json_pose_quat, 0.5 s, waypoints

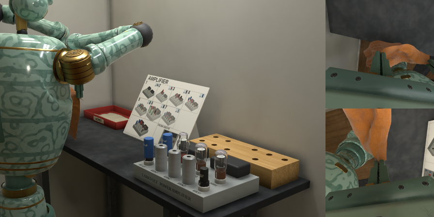R 335 -43 228, 1 0 -100, 91 -42 1, 2. L 419 112 268, 0 -1 -100, -42 -91 1, 2. Base. Camera -1175 -1176 624, 87 43 -24, 44 -90 0
{"right": {"position": [0.335, -0.043, 0.228], "rotation": [0.003, 0.844, 0.537, 0.005], "gripper": 0.002}, "left": {"position": [0.419, 0.112, 0.268], "rotation": [0.005, 0.976, -0.216, 0.003], "gripper": 0.002}, "base": [0.000, 0.000, 0.000]}

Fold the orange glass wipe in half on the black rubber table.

{"right": {"position": [0.320, -0.036, 0.227], "rotation": [0.005, 0.842, 0.539, 0.005], "gripper": 0.004}, "left": {"position": [0.401, 0.121, 0.266], "rotation": [0.005, 0.977, -0.215, 0.002], "gripper": 0.003}}
